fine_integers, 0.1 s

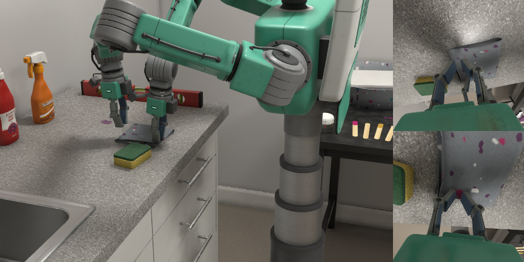R 407 85 928, 11 -4 -99, -7 -100 4, 13. L 513 106 970, -10 -3 -99, -6 -100 4, 13. Base. Camera -242 1584 1628, 31 -87 -39, -94 -33 -2
40737,8544,92810,30958,-1014,1787,1315,51294,10568,97007,31027,-933,-1492,1278,0,0,0

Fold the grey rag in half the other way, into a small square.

40777,9266,92854,30962,-1011,1797,1315,51288,10566,96954,31033,-933,-1496,1221,2,3,0
